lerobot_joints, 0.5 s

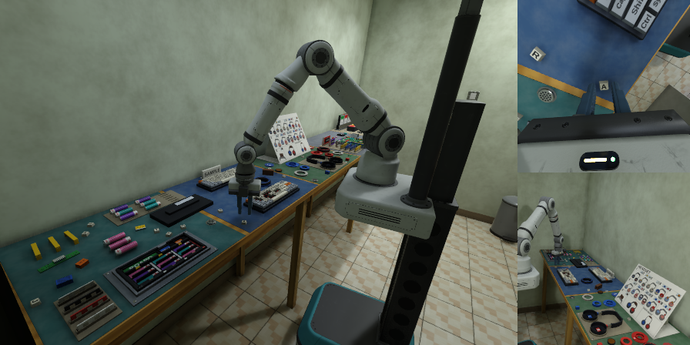R joints -39 44 107 0 30 107, 461 328 48, -1 0 -100, -93 -38 1, 25. Torso joints 592. Base. Camera 35 1050 523, 43 -83 -36, -88 -47 3
{"j1.pos": -39.3, "j2.pos": 43.8, "j3.pos": 106.5, "j4.pos": 0.5, "j5.pos": 30.2, "j6.pos": 106.6, "grip.pos": 23, "t1.pos": 592.1, "forward.pos": 0.0, "left.pos": 0.0, "turn_left.pos": 0.0}

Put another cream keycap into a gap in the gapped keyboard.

{"j1.pos": -40.1, "j2.pos": 45.8, "j3.pos": 105.8, "j4.pos": 0.7, "j5.pos": 28.8, "j6.pos": 107.2, "grip.pos": 23, "t1.pos": 592.0, "forward.pos": 0.0, "left.pos": 0.0, "turn_left.pos": 0.0}
